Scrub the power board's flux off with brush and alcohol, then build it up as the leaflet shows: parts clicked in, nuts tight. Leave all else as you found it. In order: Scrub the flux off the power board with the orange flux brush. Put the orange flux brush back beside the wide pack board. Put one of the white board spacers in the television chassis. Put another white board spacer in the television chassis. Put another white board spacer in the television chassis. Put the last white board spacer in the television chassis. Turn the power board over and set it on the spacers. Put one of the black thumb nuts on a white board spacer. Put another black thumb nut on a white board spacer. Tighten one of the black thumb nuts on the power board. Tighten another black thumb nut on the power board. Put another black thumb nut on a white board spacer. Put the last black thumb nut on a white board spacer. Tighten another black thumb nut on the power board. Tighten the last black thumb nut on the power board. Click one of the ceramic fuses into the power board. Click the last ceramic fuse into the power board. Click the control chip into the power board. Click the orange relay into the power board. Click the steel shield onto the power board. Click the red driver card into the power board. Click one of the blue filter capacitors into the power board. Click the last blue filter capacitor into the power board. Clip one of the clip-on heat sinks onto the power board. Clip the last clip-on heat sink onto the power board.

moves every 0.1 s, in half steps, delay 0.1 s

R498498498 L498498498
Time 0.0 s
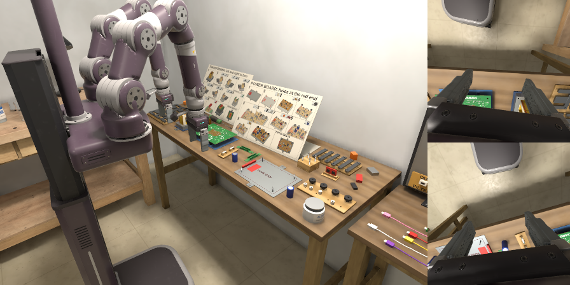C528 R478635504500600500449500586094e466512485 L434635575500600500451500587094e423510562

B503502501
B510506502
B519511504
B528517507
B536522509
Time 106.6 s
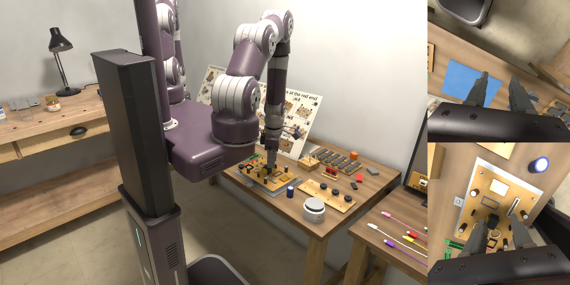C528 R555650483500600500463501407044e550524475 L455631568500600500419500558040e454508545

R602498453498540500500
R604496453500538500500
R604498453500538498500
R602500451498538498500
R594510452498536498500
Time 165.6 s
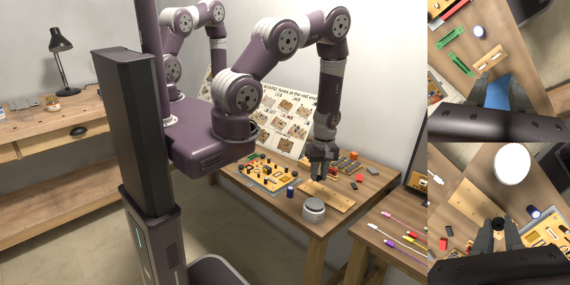C528 R584646453501600500400501495023e572521447 L502641542500600500400500507039e495515536

Le481506480
L498500500e469510468
Le457514456
R472498507500478500500 L527506484500488500500e523508486
R434498519500446500500 L567512463500472500500
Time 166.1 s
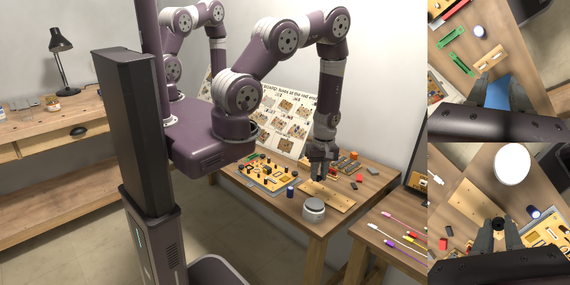C528 R582646454501600500401501488023e571521449 L505642540500600500400500504039e497515535

R415498523502430500500 L590516453500464502500
R411500523500426500500 L594516450500460500500
R411500521500424500500 L598516450500460498500
R411500519500424500500 L600514449500458498500
R417506520502428502500e490512579 L598514450500458500500e449560408
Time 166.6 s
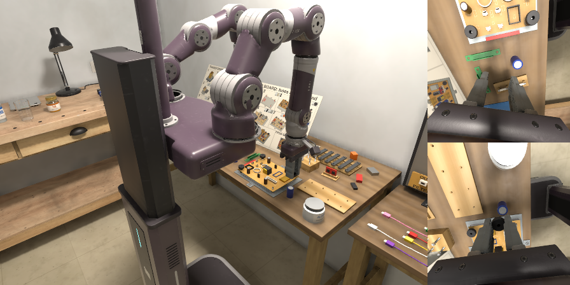C528 R557646462501600500437501422023e557520459 L531647525501600500407501464039e520521523

R421518521502430502500 L602514453500460500500
R443534512502452502500 L585522458499464506500
R475542504502480500500 L561534474503472507500
R494536499 L528534489504488503500
L507514495
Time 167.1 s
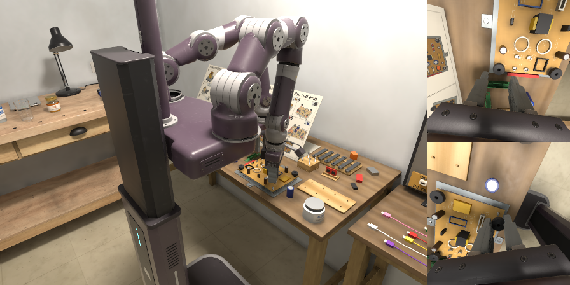C528 R548655464500600501462501408023e555529472 L546655518499600500416499446039e527530514

R498500500
hold
hold
hold
L500500500
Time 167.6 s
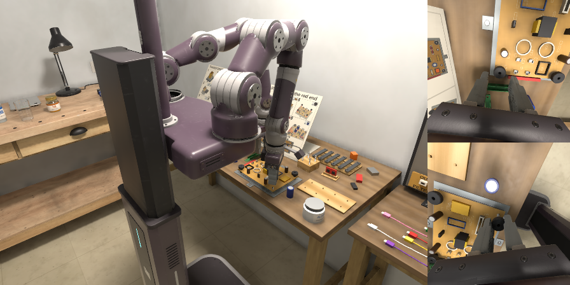C528 R547655464500600501462501408023e555530472 L546655518500600500416500446039e527531514

R498498502 L502500502
R498498502 L500498502
hold
hold
hold
R498502498
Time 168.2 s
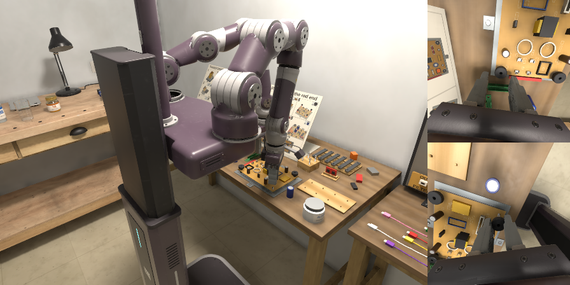C528 R547655464500600501462501408023e555530473 L546655518500600500415500447039e527531514

R500506498498500500500
R500510498
R498510498
R496510497
R498510500
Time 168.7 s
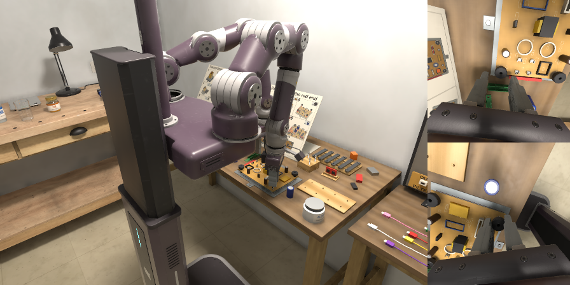C528 R548658464500600500462500408023e556533473 L546655518500600500415500447039e527531514

R498510500
R498508500
R498508500
R498510500
R498512500
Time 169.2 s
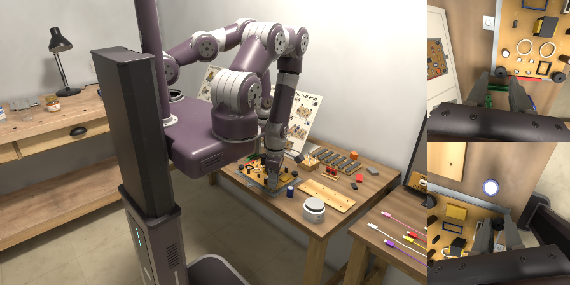C528 R548660464500600501462501408023e556535474 L546655518500600500415500447039e527531514

hold
hold
hold
L499510494500502500497
L500522490500504498500
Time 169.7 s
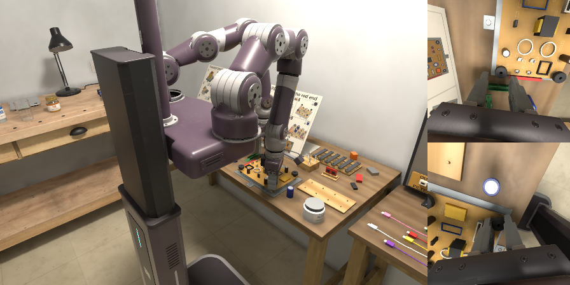C528 R547661465500600501462501408023e556536474 L546656518499600500415499447036e527532514

L502526488500504498497
L502522490
L499512494500502498500
L499504496
L498500498500500500500
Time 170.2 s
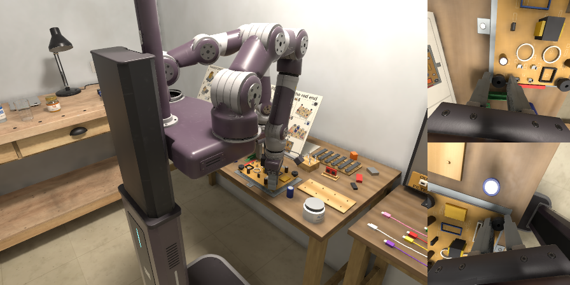C528 R547661465500600501462501408023e556536474 L546661516501600500414501449033e529536513

hold
hold
L500498498500500500467
hold
hold
hold
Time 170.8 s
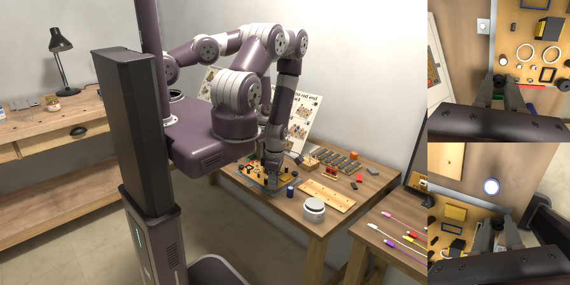C528 R547661465500600501462501408023e556536474 L546661517500600500414500449023e529536513

hold
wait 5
L499498496
hold
hold
R501500496498544500500 L499498496500544500500
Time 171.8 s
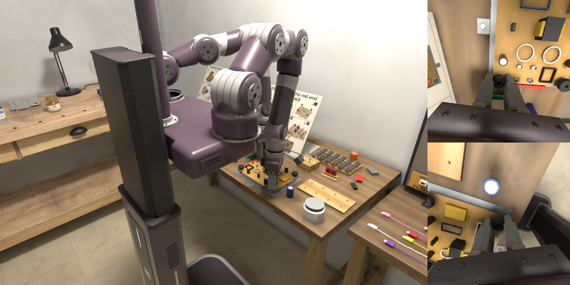C528 R547661465500600501462501408023e556536474 L546661517500600500414500449023e529536513

R501500496498586500500 L499498496500588500500
R501500496498602500500 L499498496500602500500
R501500496500604500500 L499498496500602500500
R499500496500604500500 L499498496498604500500
R499500496500604502500 L499498496498604500500
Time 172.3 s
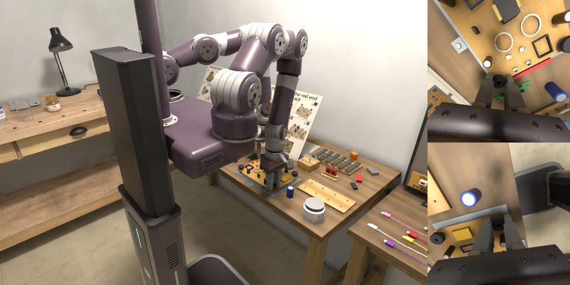C528 R547661465500600501407501464023e556536474 L546661517500600500404500527023e528536513

R499500496500604502500 L499498496500604500500
R499500496500602502500 L499498496500604500500
R499500496500604502500 L499498496498604500500
R499500496500604502500 L499498496498604500500
R499500496500604502500 L499498496500604500500
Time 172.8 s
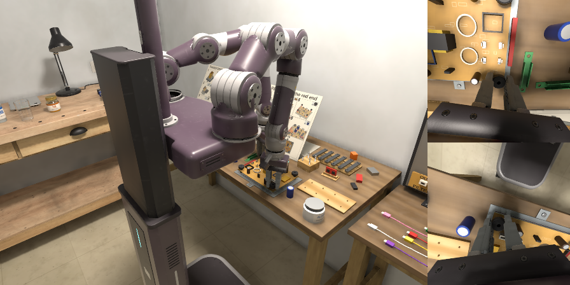C528 R548662465501600501418500557023e556536474 L546661517500600500469500595023e528536513

R499500496500604502500 L499498496500604500500
R499500496502604502500 L499498496500604500500
R499500496502604502500 L499498496500604500500
R499500496502604502500 L499498496500604500500
R499498496500604500500 L499498496498604500500
